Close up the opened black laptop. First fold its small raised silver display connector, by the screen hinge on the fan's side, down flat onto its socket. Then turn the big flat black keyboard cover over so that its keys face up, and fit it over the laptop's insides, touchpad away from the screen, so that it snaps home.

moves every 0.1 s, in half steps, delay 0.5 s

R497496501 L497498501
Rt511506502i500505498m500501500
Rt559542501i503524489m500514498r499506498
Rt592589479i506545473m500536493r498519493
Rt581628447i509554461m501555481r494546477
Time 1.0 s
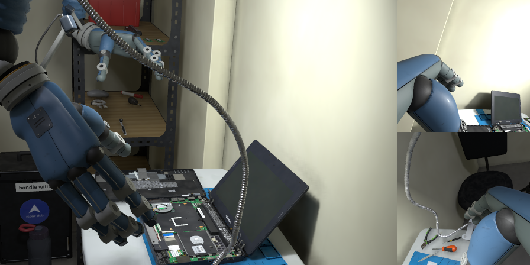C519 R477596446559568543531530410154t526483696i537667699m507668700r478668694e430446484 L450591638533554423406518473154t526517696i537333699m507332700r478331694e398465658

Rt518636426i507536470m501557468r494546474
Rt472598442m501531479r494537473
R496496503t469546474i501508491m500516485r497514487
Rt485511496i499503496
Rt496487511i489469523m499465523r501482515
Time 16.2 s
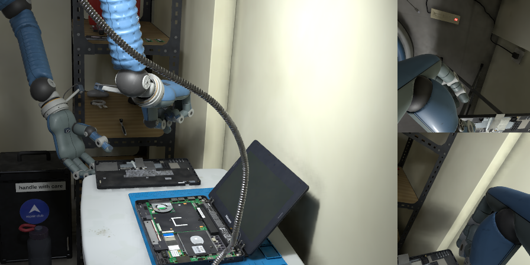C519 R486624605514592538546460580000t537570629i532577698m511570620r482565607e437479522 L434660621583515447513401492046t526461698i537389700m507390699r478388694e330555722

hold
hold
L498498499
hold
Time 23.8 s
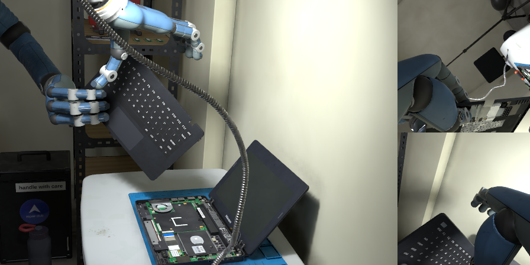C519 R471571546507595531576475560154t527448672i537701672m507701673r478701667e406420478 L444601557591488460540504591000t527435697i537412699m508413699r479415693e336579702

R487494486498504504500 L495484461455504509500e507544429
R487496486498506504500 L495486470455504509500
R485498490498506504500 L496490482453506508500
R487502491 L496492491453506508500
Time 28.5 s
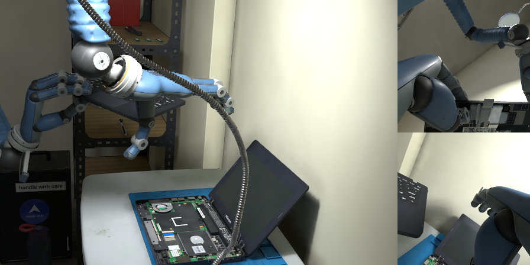C519 R495607534528593525578463551154t527448672i537701672m507701673r478701667e433454496 L427597580594468514526591531000t527434697i536410699m507414700r478415693e311610664

L497498501501500498500r500503499
hold
hold
hold
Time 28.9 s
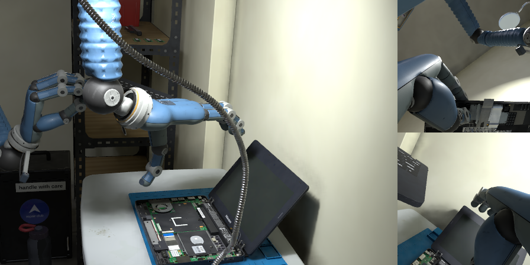C519 R503621535534591524576458550154t527448672i537701672m507701673r478701667e439469498 L427597580594468515526591531000t526434697i536410699m507413700r478415694e311610664

hold
hold
R500496500 Lt500469487r501503499
hold
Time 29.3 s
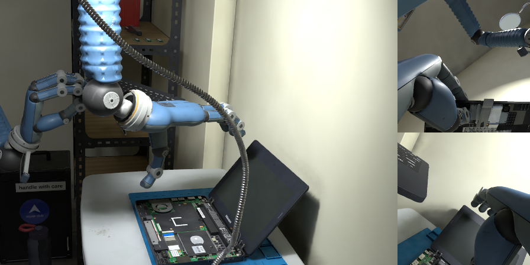C519 R503621535535591524576458550154t527448672i537701672m507701673r478701667e440470498 L427597580593467515527591531000t526434697i536410699m507414700r478415694e312610664

hold
R497496501
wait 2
Rt505503502i500501500
Rt547533515i502507497m500505501r500502500
Rt591582508i505514493m500522500r498510499
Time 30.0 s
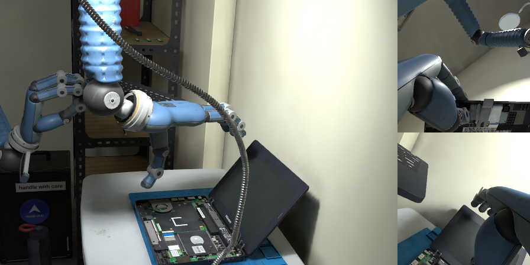C519 R504621535535591524576458550154t527448672i537701672m507701673r478701667e440470498 L427597580593467514527591531000t526434697i536410699m507414700r478415694e312610664

Rt600631480i508523486m501534495r495520495
Rt552655445i507517489m501535488r493520493
Rt485636436m501519491r494516491
Rt454586458i502505495r496507496
Rt474530487i499500501m500496504r498503498
Rt489497507i491470527m499466525r500492508
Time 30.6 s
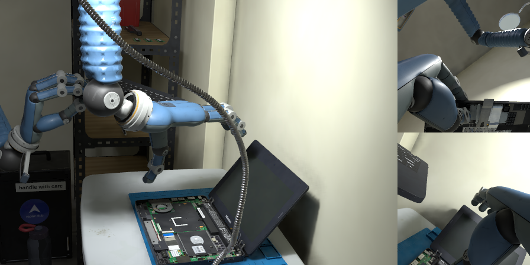C519 R504621535535591524576458550154t575480686i539708669m507710674r478705667e440470498 L427597580593467514527591531000t526434697i536410699m507414700r478415694e312610664

Rt489469521i485418548m499392533r503435534
Rt471449520i486373539m501344482r508363512
Rt452434505i495389515m503372433r511355453
Rt451441493i501429496m501439432r509409420
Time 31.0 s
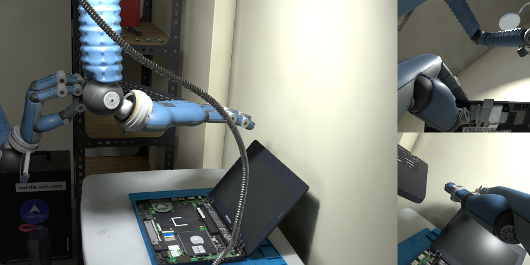C519 R504621535535591524576458550050t605659619i547727656m508744663r470729657e440470498 L427597580593467514527591531000t526434697i536410699m507414700r478415694e312610664

Rt465461488i502474495m501487469r504471442
Rt484484493i500494498m501497489r501496480
Rt487495494m501499492r500499491
R499506506t496499497i500496498
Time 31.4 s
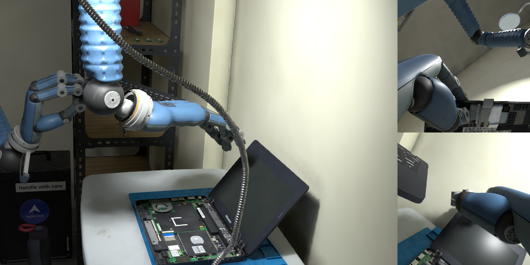C519 R504621535534591523576458550000t589632640i531649703m508632694r473656691e440470499 L427597580593467514527591531000t526434697i536410699m507414700r478415694e312610664

R504524518t498499497
R509548531t499501497
R513574545t499502497i499503500
R513592549498500499500t499503497
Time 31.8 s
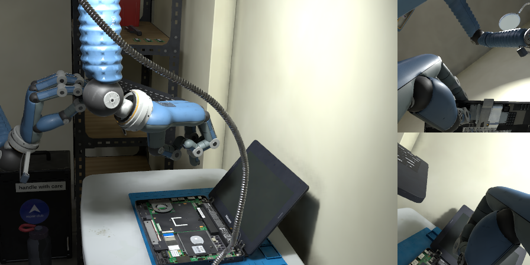C519 R504621535535591524576458550000t541570634i531581700m510570624r482564612e440470498 L427597580593467514527591531000t526434697i536410699m507414700r478415694e312610664

R510604546 Lt499470487
R509598536
R502578521i499503501
R499556511
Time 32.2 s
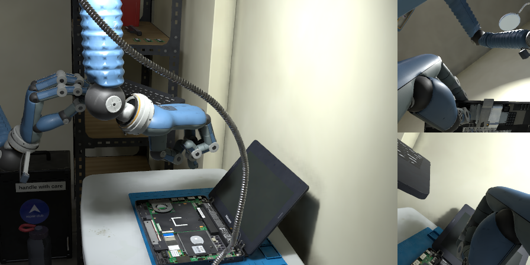C519 R505626538534591524576458550000t538567632i532575698m511570620r481564607e441477501 L427597580593468515527591531000t526434697i536410699m507414700r478415694e312610664

R496538503t500503498i500502501
R497528501i500501500
R497524501
R497518501
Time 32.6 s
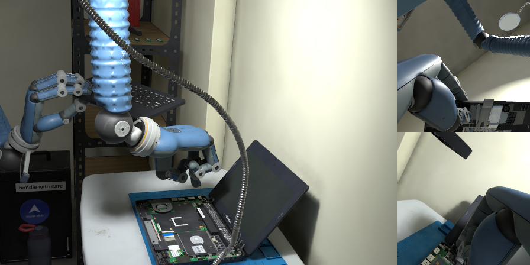C519 R507642544534591523576459550000t537568631i532575698m511570620r481564607e443490505 L427597580594468515527591531000t526434697i536410699m507414700r478415694e312610664

R496518500i500499500
R497514501i500497499
R497516501
R497518501i500499500
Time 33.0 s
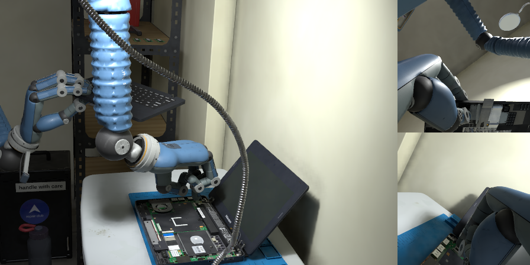C519 R508651546535591524576458550000t537570629i532577698m511570620r481564607e444500506 L427597580593468514527591531000t526434697i536410699m507414700r478415694e312610664

Ri500501501 L499496502
Li501524489
Ri500501500
Ri500502500
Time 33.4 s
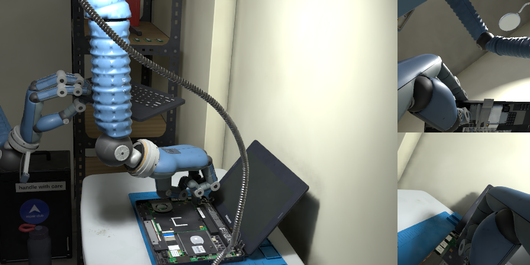C519 R508653546535591524575457550000t537570629i532576698m511570620r481564607e444502506 L427597580593467514527591531000t526434697i536410699m507414700r478415694e312610664

Li498522490r500504498
R496514500i499503501
R496498500i499504501
R497476501
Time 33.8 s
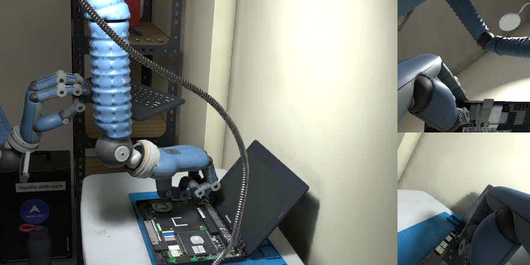C519 R508653546536590524575457550000t537570629i532576698m511570620r481564607e444503506 L427597580593467514527591531000t526434697i536410699m507414700r478415694e312610664

R498450499
R499426497i499503501
R492400485i500502501
R485386472i500501500
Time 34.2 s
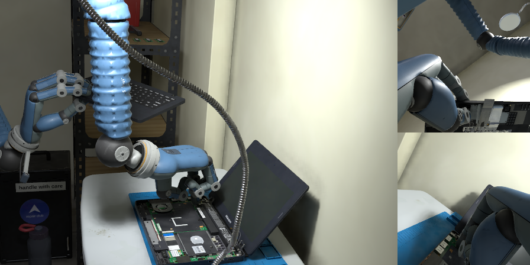C519 R508653546535590524575457550000t537569629i532575698m511570620r481564607e444503506 L427597581593467514527591531000t527434697i538410699m507414700r478415694e312610664

R480378456i500499500
R475380447i500499500e479388467 Lt498471487m501512493
R467382450501500503500
R458380463501498507500 L499496502500500500500
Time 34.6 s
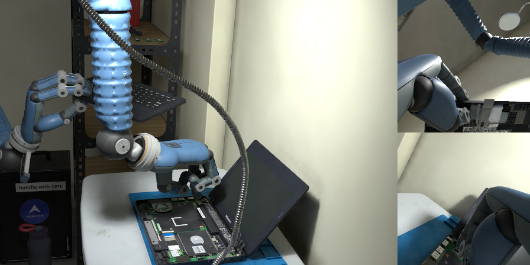C519 R508646545535591523576458550000t537570629i532578699m511570620r481564607e444492506 L427597581593467515527591531000t527434697i538410699m507414700r478415694e312610664

R447378480502498510500
R442376491503498513500
R437378495502498514500 L499496497501502498500
R435378496502498514500 L502496492501504498500
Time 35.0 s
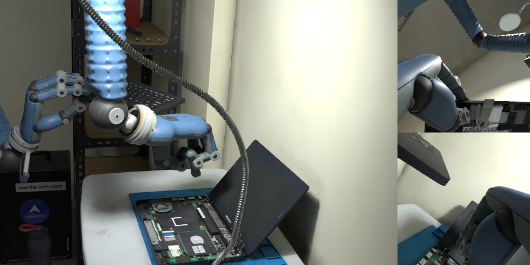C519 R505629539536591523575458550000t537571629i531578699m511570620r481564607e441477502 L427597580593467514527591531000t527434697i538410699m507414699r478415694e312610664

R434380498501496516500 L508494480501510498500
R431382498503496517500 L516494465501518498500
R428384501503496517500e408388460 L523490447501526498500e547492491
R425386502503496517500e404394455 L532490429501534498500e561490486
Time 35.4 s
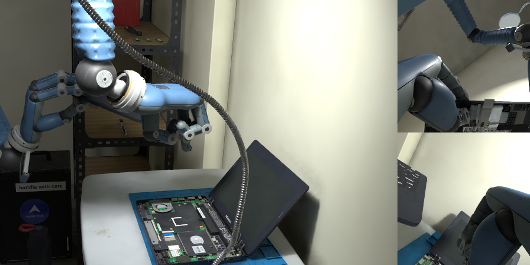C519 R498609534532592524577460550000t537570629i532577699m511570620r481564607e434457497 L427597580594468514527591531000t527435696i538410699m508414699r478416693e312610664

R425398506502496519500e406408452 L538486412500538500500
R429414511503496520500e415426447 L547486400500540500500
R435442514502496521500e436450449 L549484390500540500500
R442466517503496520500e460472455 L550486389502536501500
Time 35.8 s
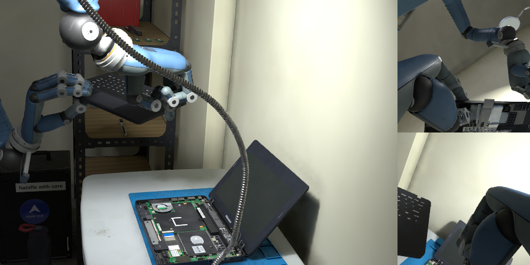C519 R487589534525594525579466550000t537570629i532577699m511570620r481564607e421435492 L429597577594467510528591530000t527435696i538410699m508414699r478416693e314610664

R454490519503498517500e486492466 L541486406502528501500
R465506520502498514500 L531488431501520503500
R477508515 L516492461501512503500
Lt497471488r501504498
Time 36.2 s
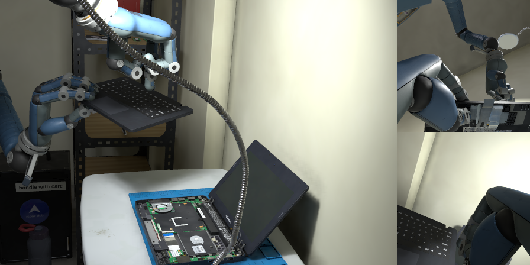C519 R474573534516595526582473551000t537570629i532577699m511570620r481564607e405418486 L435596562594467490535591523000t527435696i538411699m508414699r478416693e325608661

hold
hold
hold
hold
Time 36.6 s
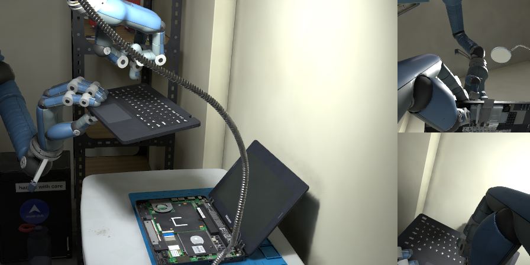C519 R465570537505596528584481552000t537570629i532577699m511570620r481564607e399414481 L443594543590467473538591516000t527435696i538411699m508414699r478416693e339606652

Rt499501503i499505502m500500501
Rt495497529i497538507m499504514r500500506
Rt495469559i496575500m497536548r498511537
Rt494424561i503603480m496584557r495565571
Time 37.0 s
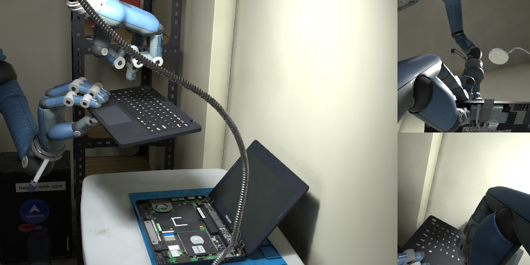C519 R464570538504596528583482552000t537570629i532577699m511570620r481564607e399414481 L443594542590468471537591516000t527435697i538410699m508414699r478416693e339606652

Rt492390520i508584469m498621535r494619557 L497494501499500497500
Rt495413490i507544477r497611524
Rt496452478i505517487r502574490
Rt500484487i502507494m500514494 L497496501
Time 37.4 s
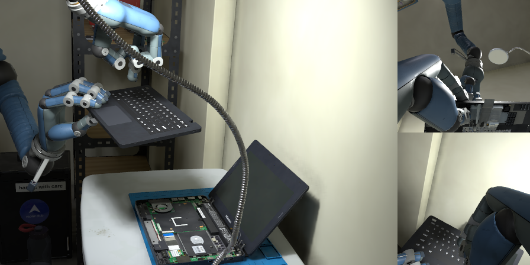C519 R464570538504596528583482552000t536571637i530588701m510570623r481564608e399414480 L443594542590468471537591516000t527435697i538410699m508414699r478416693e339606652

Rr502514493
Rt501497496r500506497
hold
Rm500501500
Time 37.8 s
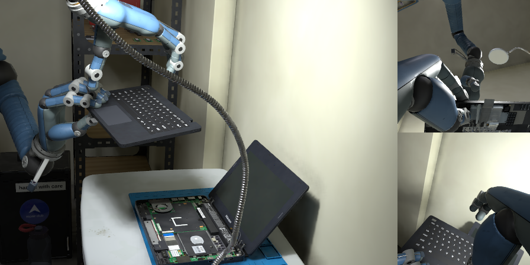C519 R465570538504596528583482552154t527466687i535694678m507686679r476671680e399414480 L443594542590468471537591516000t527435697i538410699m508414699r478416693e339606652

R498512504497502501500t500505503i500495505m500496505r500495505
R500544509490504506500
R502574514485506508500t500502501i500498501m500499500
R504588518483508511500t500508505i500495502m500497500
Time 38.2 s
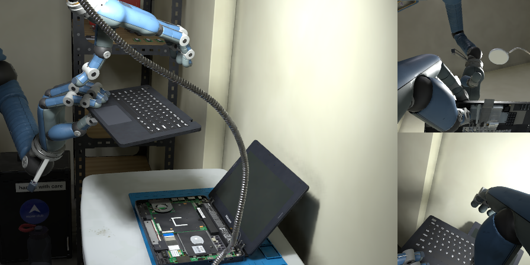C519 R464570538504596528583482552154t527450673i537700672m507700673r478701668e399414480 L443594542590468471537591516000t527435697i538410699m508414699r478416693e339606652

R503582515485506508500t500502501i500499501m500499501
R500570513488506505500t500507505i500495504m500496503
R497556510t500510506i500493504m500495503
R496546507t500498499i500501500m500500501
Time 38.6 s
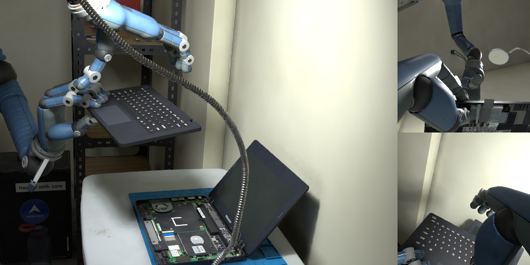C519 R465574538502597525584485551154t526453675i537696676m507697678r478697672e401415483 L443594542590468471538591516000t527435697i538410699m508414699r478416693e339606652

R496534507498500499500
R498520504498500499500t500492495
hold
hold
